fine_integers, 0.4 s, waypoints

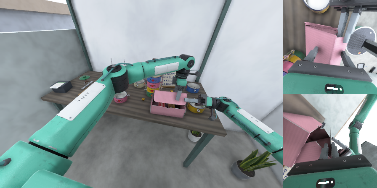R 641 -145 155, -4 100 0, -71 -3 70, 12. L 672 -90 165, -8 0 -100, -100 -4 8, 79. Base. Camera 140 18 536, 78 19 -60, 23 -97 0
64130,-14484,15462,-7746,17560,17807,1249,67159,-9030,16490,22276,-21351,-945,7944,0,0,0

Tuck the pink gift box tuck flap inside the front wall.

63490,-14526,16123,-7784,17629,17745,2150,67155,-8972,16475,22292,-21362,-923,7889,3,16,3
